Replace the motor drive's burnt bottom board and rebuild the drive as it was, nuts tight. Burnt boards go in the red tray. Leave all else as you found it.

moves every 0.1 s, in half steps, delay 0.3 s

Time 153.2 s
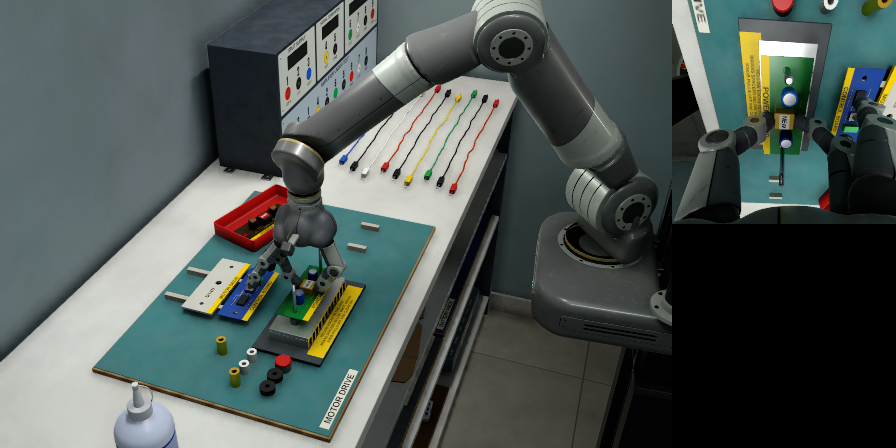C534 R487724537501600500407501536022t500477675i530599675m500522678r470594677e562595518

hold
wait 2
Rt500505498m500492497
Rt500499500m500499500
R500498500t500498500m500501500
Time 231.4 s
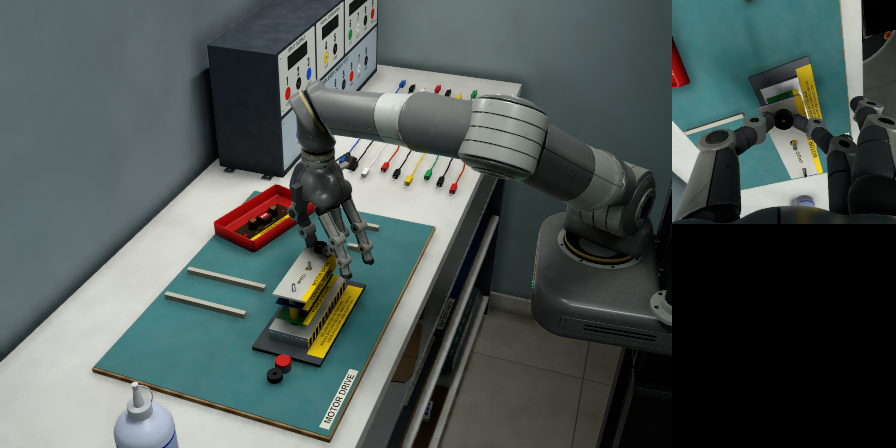C534 R492710552500600500556500417021t500476675i530595676m500520678r470594676e555623478

hold
hold
R501498502500498500500t500508497m500487495e496506499
R501498502500490500500t500501500m500499500e496506499
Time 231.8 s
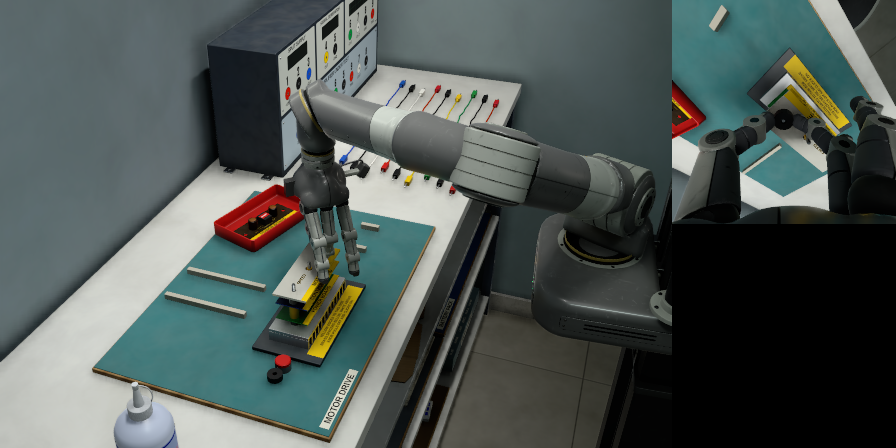C534 R492710552500600500538500407021t500476675i530595676m500520678r470594676e554626476

R501496502500450500500t500499500m500501500e509474513
R502494501500406500500t500497500m500502500
R502494501500388500500t500496500m500503500
R502498501500384500500t500496500m500503500
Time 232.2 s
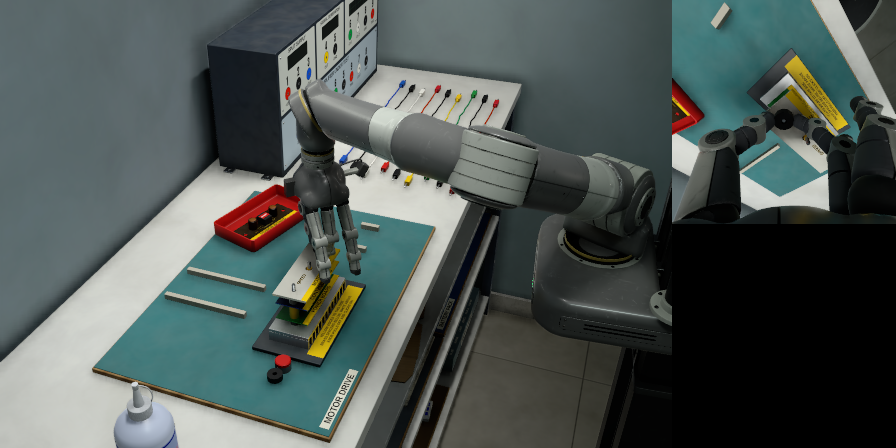C534 R492710552500600500546500411023t500476676i530595676m500522678r470594676e554627475

R500500500500384500500t500497500
R499500502500384500500t500499500i500511494m500503500r500511494
R501498502500384500500t500499500i500517491r500520489
R500498500500386500500i500523486r500520489
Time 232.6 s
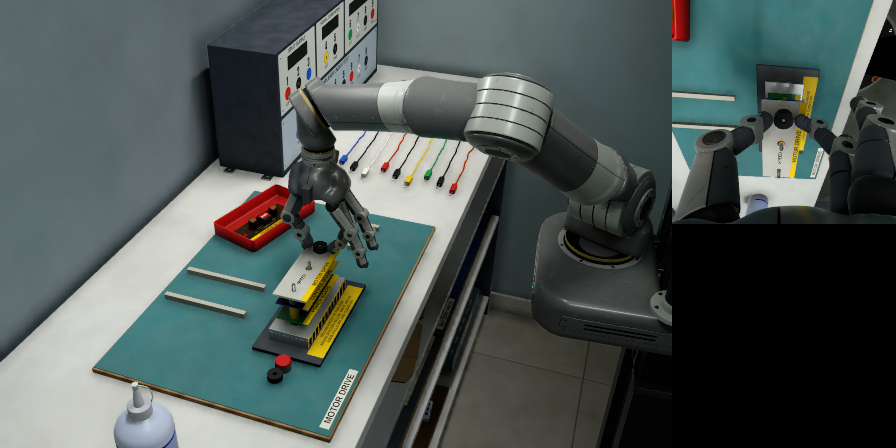C534 R493710552500600500597500477030t500472676i530595676m500525678r470594676e559613484

R500500500500386500500i500516489r500515490
R500500500500386500500i500510492r500512491
R500500500500386500500i500505496r500509493
R500498500499386502500i500503497r500506495
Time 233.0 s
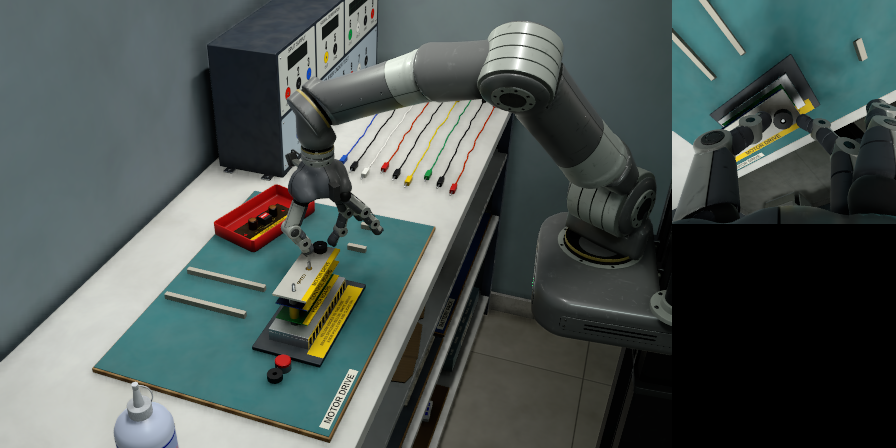C534 R492710552500600500579500562034t500471676i530615665m500528678r470614666e564601497

R500498500500386500500i500505496
R500500500500390500500i500505496r500501499e508484538
R500500500498392499500i500508493
R500500500498390499500i500505496r500503497
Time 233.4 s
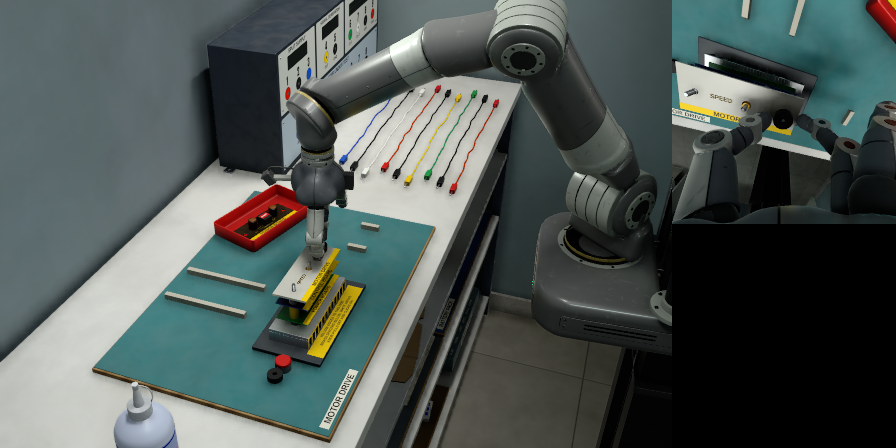C534 R492710552500600501490499599034t500471676i530618663m500528678r470623659e569592512

R499500502500392500500
R500500500500394500500
R501500498500396500500
R500500500500396500500e507496521
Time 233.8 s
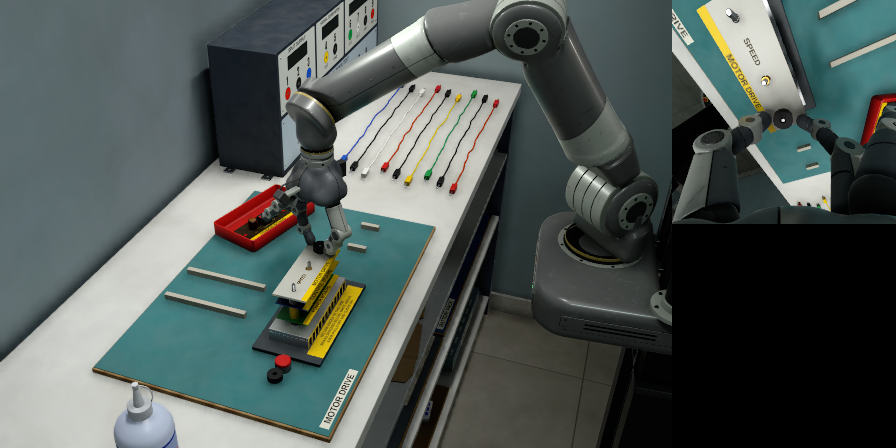C534 R492710552500600500425500566034t500471676i530624657m500528678r470623659e570590518

R500502500500396500500t500505500m500494500r500502498
R501504498500396500500
R502502501500410500500t500505500m500494500
R501500502500450500500t500501500m500498499
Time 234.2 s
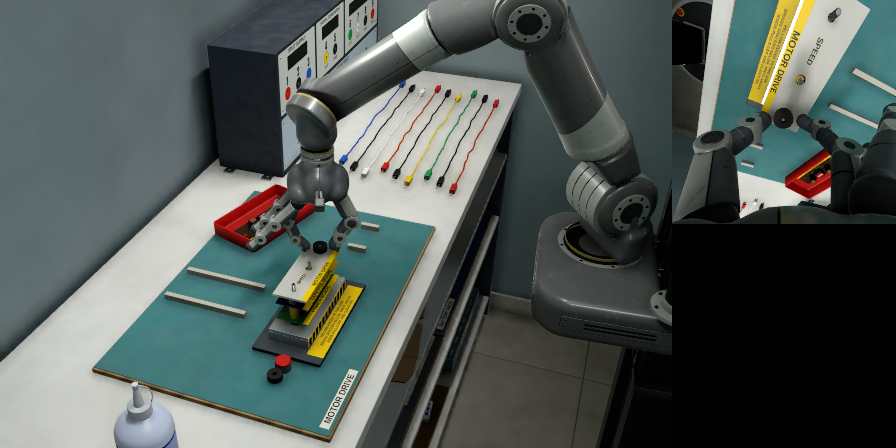C534 R492710552500600500400500490034t500471676i530625657m500528678r470622659e571588524

R500500500500500500500t500504498i500497503m500492496r500502498
R498500499500554500500t500510496i500493506m500483493r500498502
R500500500500592500500t500514495i500493506m500478491r500494505
R500498500500604500500i500492506r500492506
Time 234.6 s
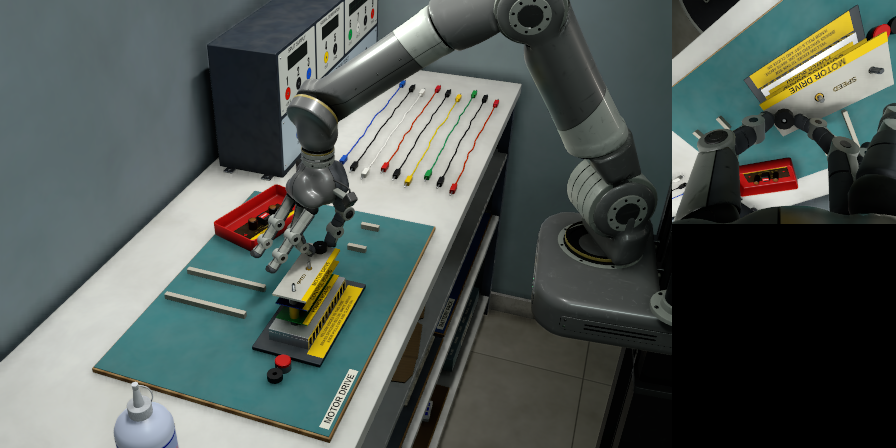C534 R492710552500600500418500443025t500475676i530625657m500523678r470621660e572588529

R500498500500604500500t500514495i500492506m500479492r500492506e492506469
R500498500500606500500i500492506r500493505
R500498500500606500500i500492505r500493504
R499498502500606500500i500492505r500494504
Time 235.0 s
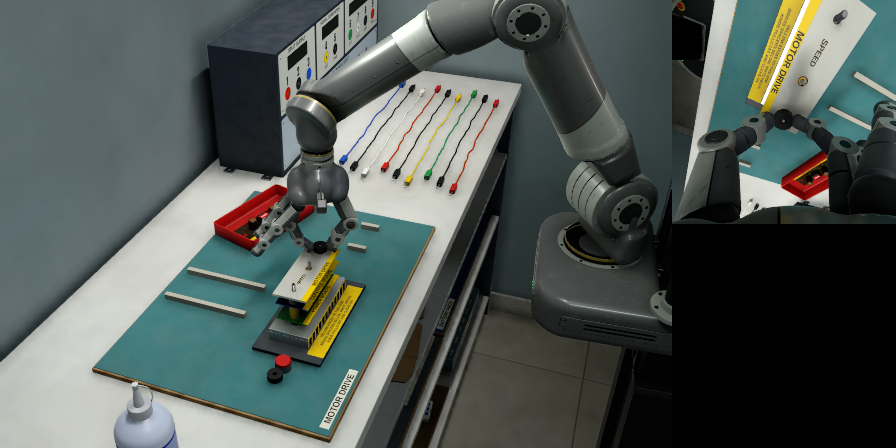C534 R492710552500600500400500507021t500476675i530616664m500520677r470614666e571588525

R500498500500608500500i500493505r500495503
R500498500500610500500i500492504r500494503e493512459
R500498500500610500500i500495502r500496502
R500498500502612501500i500500499r500496502
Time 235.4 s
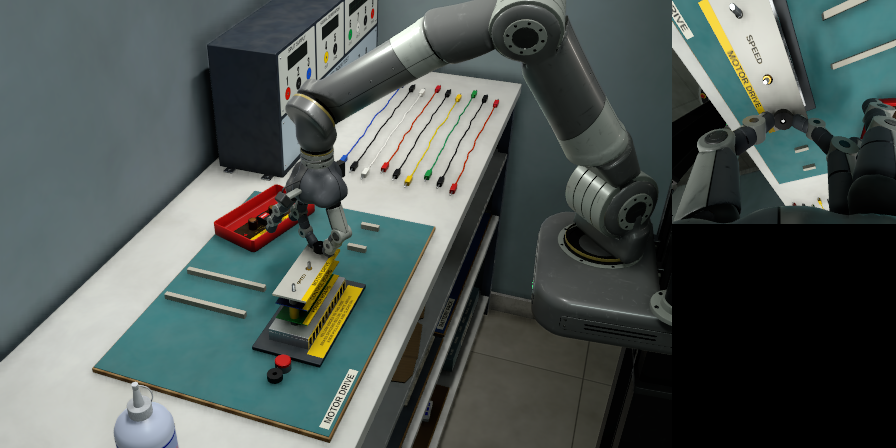C534 R492710552500600500437500578021t500476675i530607671m500520677r470607671e569590518

R500498500502614501500i500497501r500496502
R500498500500614500500i500494503
R499498502500616500500e482532445
R499498502500616500500r500497501
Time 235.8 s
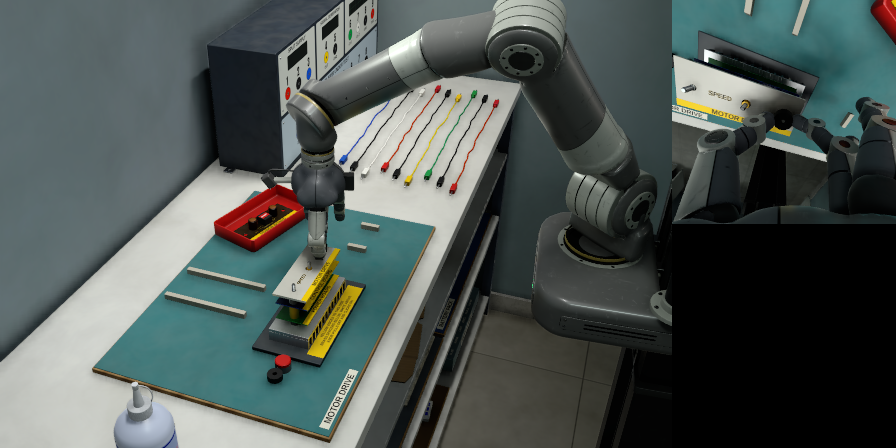C534 R493710552500600500529500596021t500476675i530602673m500520677r470601674e567595506

R500498500500614500500
R499498502500614500500
R499498502500616500500i500499500r500498501
R499498502502616501500
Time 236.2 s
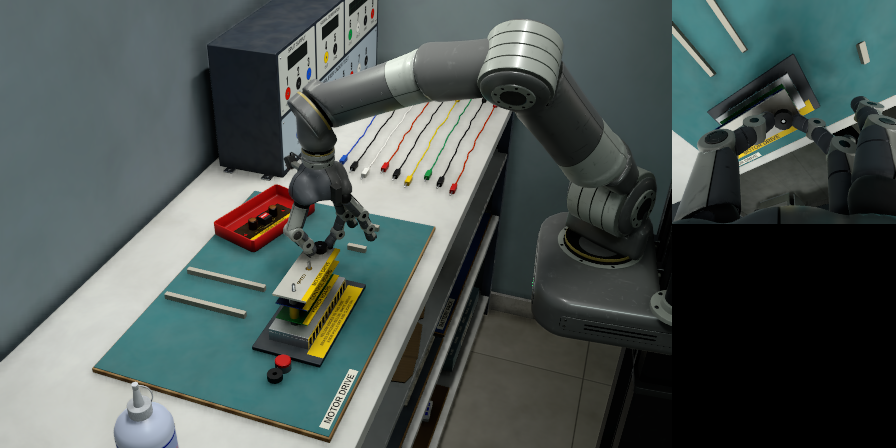C534 R493710552500600500588500547021t500476675i530596676m500520677r470597676e564600497

R499498502500616500500
R499498502500616500500
R501498502500616500500
R501498502500594500500
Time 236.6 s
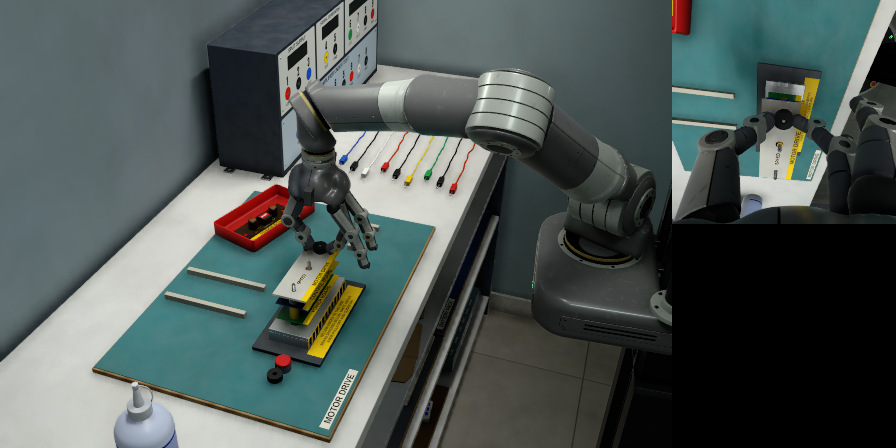C534 R492710552500600500587500450021t500476675i530594676m500520677r470595676e558615482

R499498502500546500500
R501498502
hold
hold
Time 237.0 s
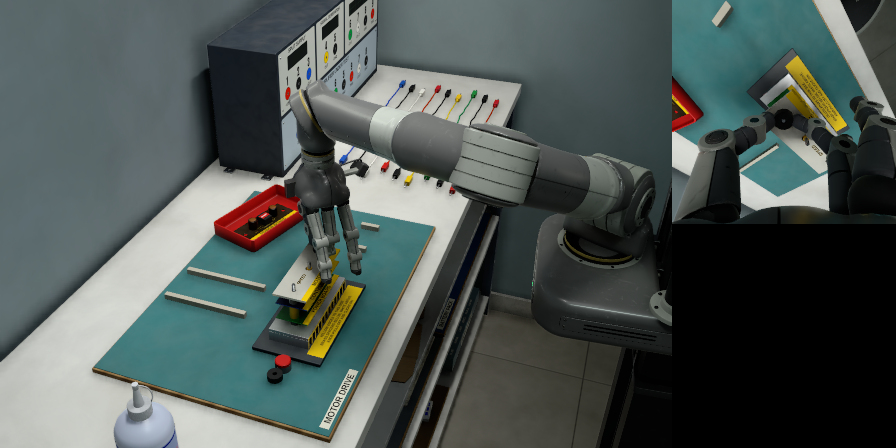C534 R492711552500600500539500408021t500477675i530594676m500520678r470594677e554626476

Rt500508498m500488496e497510497
R502498501500490500500t500501500m500499500e495512496
R502496501501450498500t500499500m500501500
R501494502500408500500t500497500m500502500
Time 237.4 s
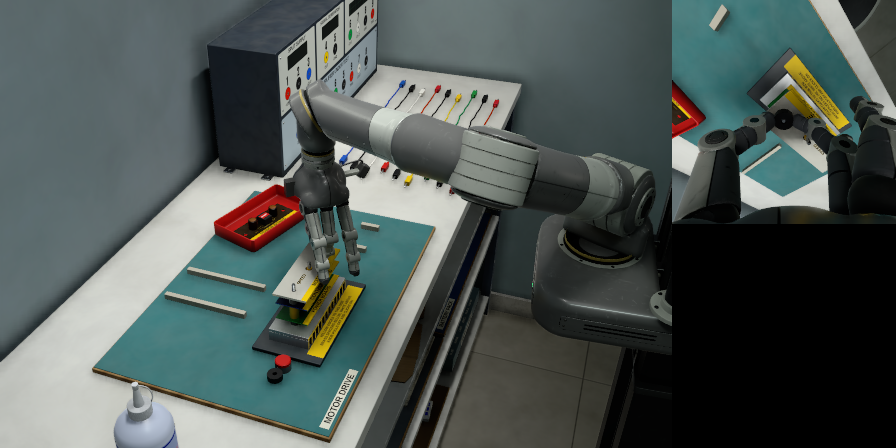C534 R492711552500600500539500408021t500477675i530594676m500520678r470594677e554627475

R501494502500388500500t500496499m500503499
R502496501500384500500m500502499
R500500500500384500500
R500500500500386500500t500499500i500513494m500503500r500513493
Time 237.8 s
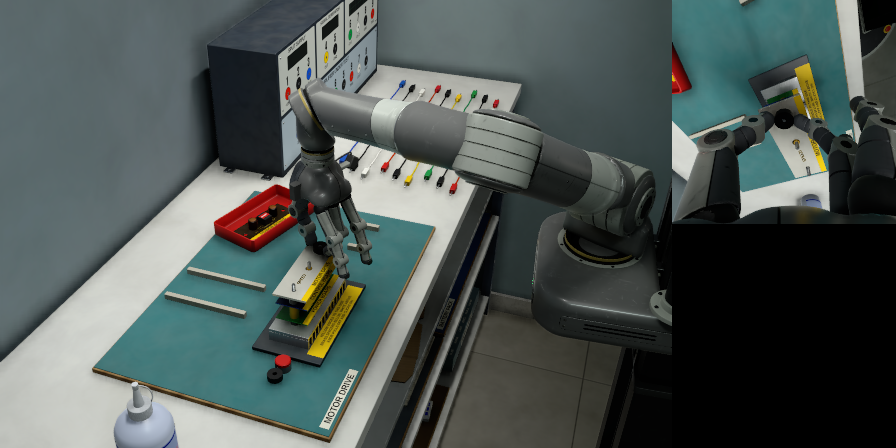C534 R492710552500600500577500436027t500474676i530594676m500524678r470594677e555622478

R500498500500386500500t500499501i500520489r500519490
R500498500500384500500i500520488m500502501r500523485
R500500500500384500500i500515489
R499500502500386500500i500512491r500510492
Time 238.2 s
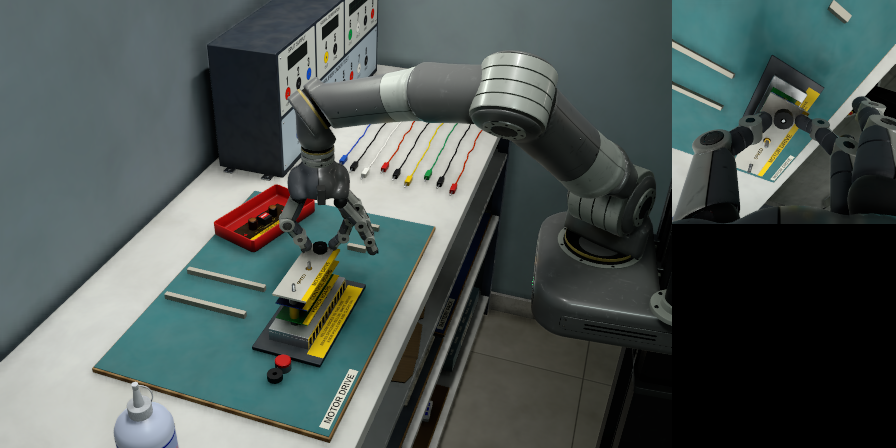C534 R493710552500600500598500521031t500472675i530601673m500526677r470601674e561607489

R500500500500386500500i500508493
R500498500500386500500i500505496r500508493
R500498500498388499500
R500500500498390499500i500504496r500504496e512484541
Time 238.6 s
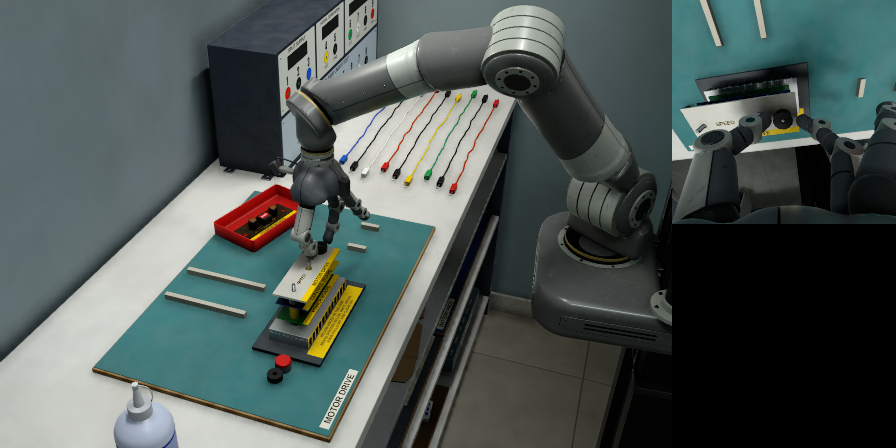C534 R492710552500600500544499590034t500471676i530622660m500528678r470617663e565597502

R500500500500390500500i500502498r500505496
R501500498500390500500
R500498500500392500500i500503497
R499500502500392500500r500501499
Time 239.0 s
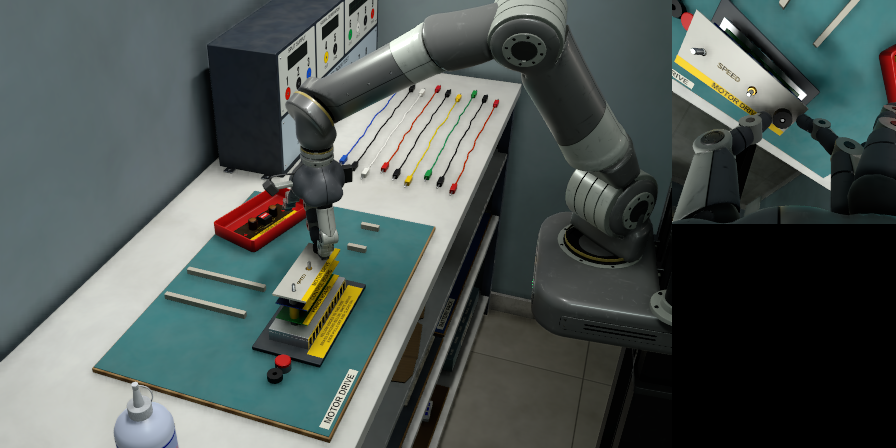C534 R492710552500600500459500591034t500471676i530623658m500528678r470621661e568592513

R500500500498392499500
R500502500498394499500e504494524
R500502500500396500500t500505500i500502498m500494500
R502504499500394500500
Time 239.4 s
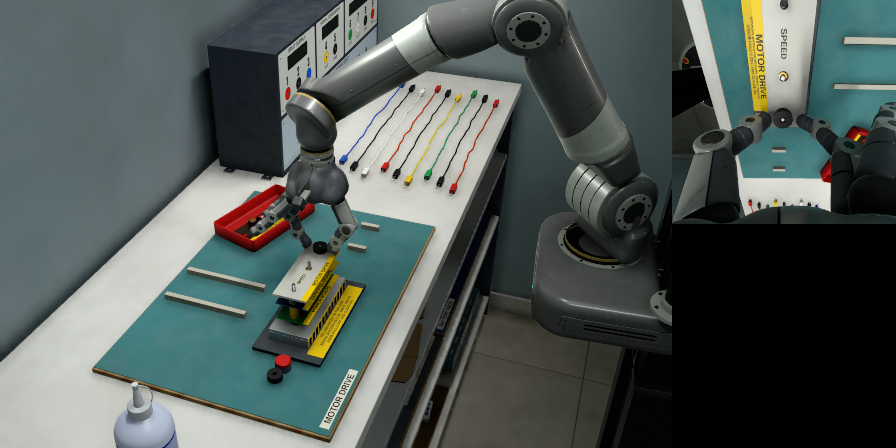C534 R492710552500600500404500529034t500471676i530622659m500528678r470625657e571589521

R502502501500412500500t500505500m500494500
R499500502500456500500t500505500m500495500
Rt500505498i500502498m500491497r500498502
R501500498t500511496i500499501m500481492r500494505
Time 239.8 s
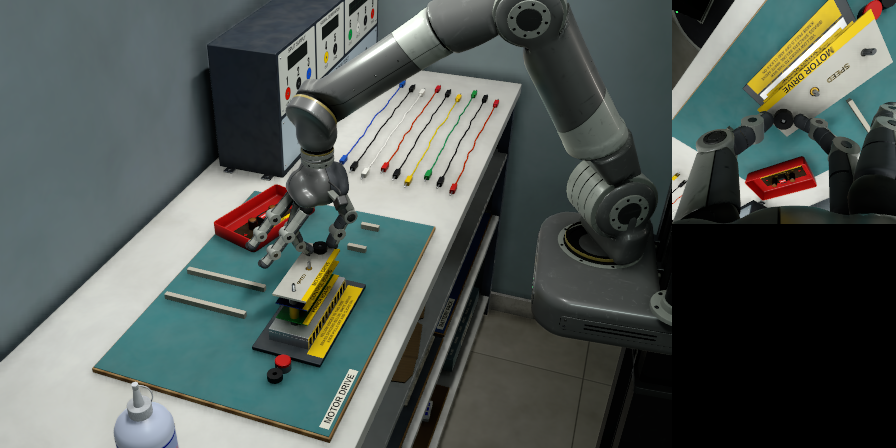C534 R492710552500600500412500452026t500474676i530622660m500523678r470625657e572588527

Rt500516493i500495504m500474488r500493506
Ri500492506m500476490r500493506
Rt500517494i500492506m500474489r500492506
Rt500518493i500492506m500473488r500492506
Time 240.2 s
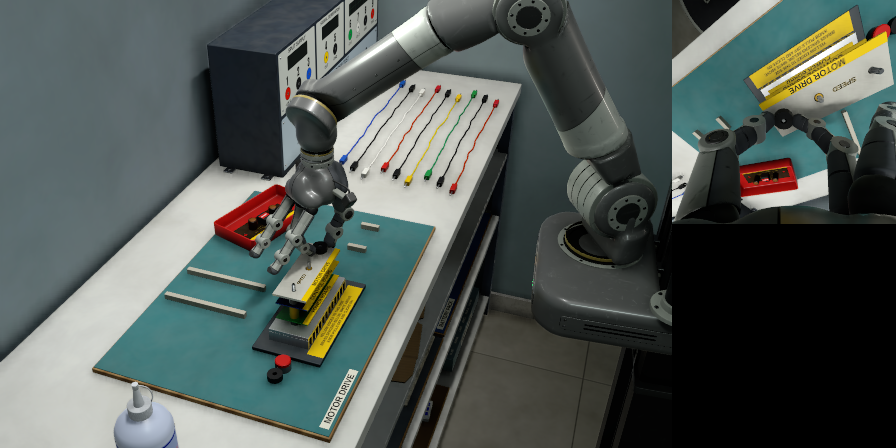C534 R492710552500600500419500442021t500476676i530620661m500520678r470621660e572588528

R500498500500502500500i500492505m500472488r500492506
R500498500500536500500r500492505
R500498500500578500500
R500498500500600500500i500495503m500473488r500497502
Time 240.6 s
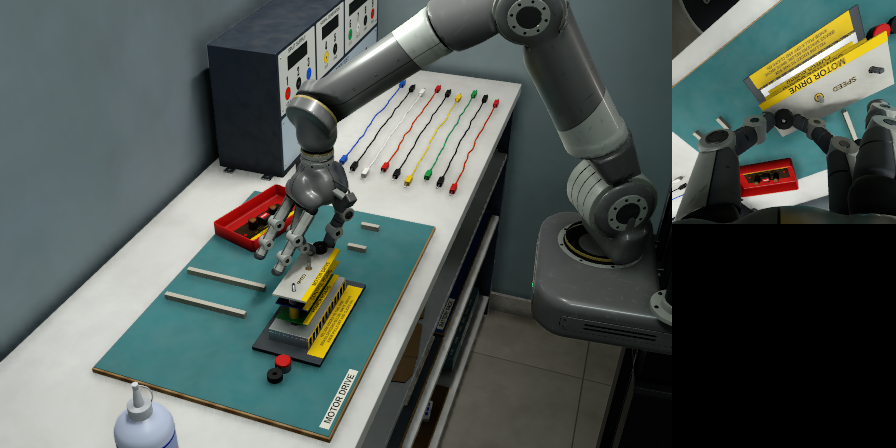C534 R492710552500600500418500443020t500477675i530611668m500520678r470612667e572588528

R500498500500604500500i500494503r500495503e494506469
R500498500500606500500
R500498500500608500500t500517494i500496502m500474489r500498501
R500498500500610500500i500496502r500499500
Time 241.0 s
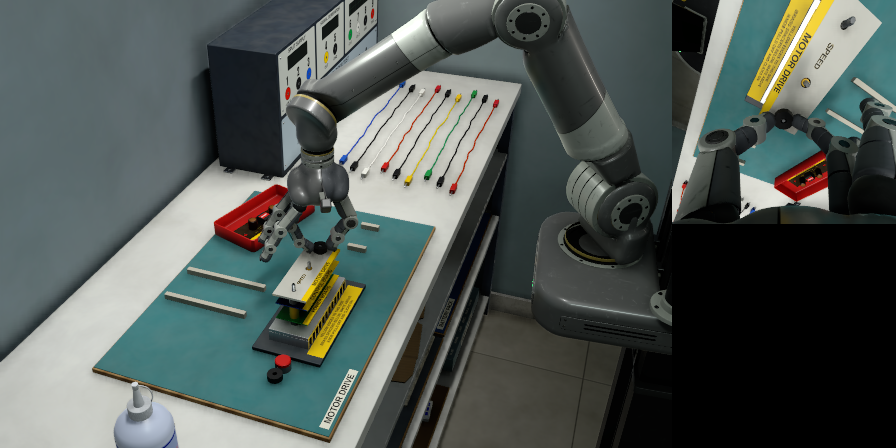C534 R492710552500600500400500499020t500477675i530604672m500520678r470606671e571588525

R500498500500610500500
R500498500500602500500i500497501r500498501e490514460
R500498500500584500500m500475489r500496502
R498498501500566500500t500517494i500498501
